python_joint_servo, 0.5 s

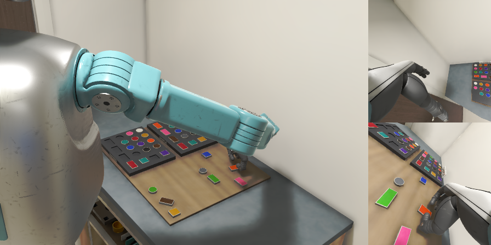R joints 27 63 -44 59 112 -39 -62, 440 -517 26, 0 0 -100, 90 44 0, 15, tips 17 26 107, 18 68 108, 7 44 74. L joints 117 1 -59 70 66 -113 60, 473 -8 598, 0 0 -100, -100 0 0, 96, tips 15 12 123, 21 -106 124, 4 -106 125. Torso joints 436. Base. Camera -668 -440 830, 86 7 -51, 10 -99 3
right.servo_j([0.467, 1.093, -0.772, 1.027, 1.962, -0.675, -1.088])
right.gripper.move(0.015)
right.move_thumb(0.017, 0.026, 0.107)
right.move_index(0.018, 0.068, 0.108)
right.move_middle(0.007, 0.044, 0.074)
left.servo_j([2.041, 0.016, -1.033, 1.220, 1.148, -1.972, 1.055])
left.gripper.move(0.096)
left.move_thumb(0.015, 0.012, 0.123)
left.move_index(0.021, -0.106, 0.124)
left.move_middle(0.004, -0.106, 0.125)
torso.move(0.436)
base.move(0.000, 0.000, 0.000)

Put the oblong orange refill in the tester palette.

right.servo_j([0.474, 1.036, -0.758, 0.947, 1.966, -0.685, -1.149])
